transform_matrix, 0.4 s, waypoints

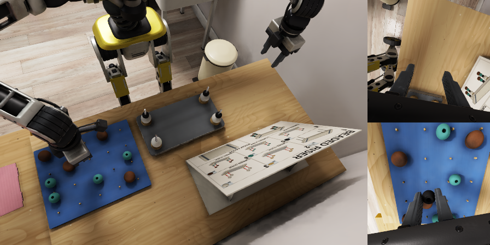R 431 -306 99, 0 -1 -100, 98 21 0, 23. L 377 370 176, 0 0 -100, 100 4 0, 53. Base. Camera 682 -173 740, -32 26 -91, 42 90 11
right matrix: -0.205 0.979 0.001 0.431 0.979 0.205 -0.007 -0.306 -0.007 -0.001 -1.000 0.099; gripper: 0.023
left matrix: -0.042 0.999 -0.001 0.377 0.999 0.042 0.000 0.370 0.000 -0.001 -1.000 0.176; gripper: 0.053
base: 0.000 0.000 0.000

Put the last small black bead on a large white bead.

right matrix: -0.067 0.998 -0.002 0.456 0.998 0.067 -0.003 -0.161 -0.003 -0.002 -1.000 0.125; gripper: 0.018
